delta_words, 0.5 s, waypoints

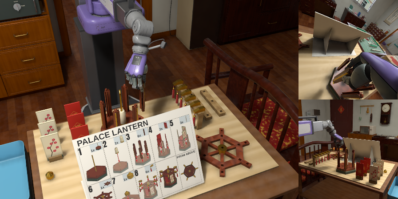R -36 779 1025, 9 100 4, -36 7 -93, 9, tips 16 37 123, 23 66 122, 5 57 118, -8 31 78, -18 32 70. Base. Camera 1803, 0 64 77, 100 1 0

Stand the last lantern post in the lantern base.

R left 13 down 37 near 2 cw 4 close 9t501515495i499491498m500494497r500500499l501500500 B500500500
